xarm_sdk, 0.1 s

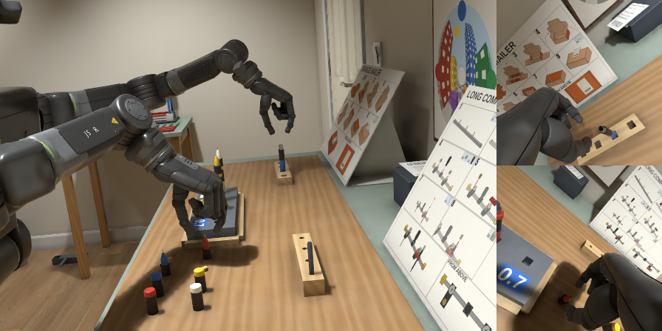R 479 -187 69, 0 0 -100, 100 0 0, 18, tips 15 23 125, 16 68 125, 6 43 74, -10 40 66, -21 39 59. L 644 294 140, 0 0 -100, -100 0 0, 13, tips 15 -27 124, 15 -67 125, 7 -43 74, -10 -40 66, -21 -39 59. Base. Camera 581 -996 371, -2 97 -24, 100 0 -10
right.set_servo_cartesian([478.5, -187.4, 68.8, 179.8, 0.1, 90.0])
right.set_gripper_position(162)
right.move_thumb(15.0, 22.6, 124.5)
right.move_index(15.6, 68.4, 125.4)
right.move_middle(6.4, 43.4, 73.8)
right.move_ring(-9.5, 40.2, 65.8)
right.move_little(-21.0, 38.8, 59.3)
left.set_servo_cartesian([644.3, 293.7, 140.3, -179.9, 0.1, -90.2])
left.set_gripper_position(118)
left.move_thumb(15.2, -26.9, 124.1)
left.move_index(15.1, -67.1, 125.4)
left.move_middle(6.6, -43.4, 73.7)
left.move_ring(-9.5, -39.8, 66.1)
left.move_little(-20.9, -39.4, 59.2)
base.move(0.0, 0.0, 0.0)

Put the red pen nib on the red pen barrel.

right.set_servo_cartesian([478.6, -187.2, 69.1, 179.8, 0.1, 90.0])
right.set_gripper_position(119)
right.move_thumb(15.1, 26.1, 124.7)
right.move_index(15.5, 66.1, 124.8)
right.move_middle(6.4, 43.4, 75.0)
right.move_ring(-10.5, 40.2, 66.0)
right.move_little(-21.0, 39.8, 59.5)
left.set_servo_cartesian([644.1, 293.5, 140.3, -179.9, 0.1, -90.2])
left.set_gripper_position(117)
left.move_thumb(15.0, -27.3, 124.2)
left.move_index(14.8, -66.2, 125.3)
left.move_middle(6.6, -43.5, 73.6)
left.move_ring(-9.6, -39.9, 65.4)
left.move_little(-21.2, -39.9, 58.9)
base.move(0.0, 0.1, 0.0)
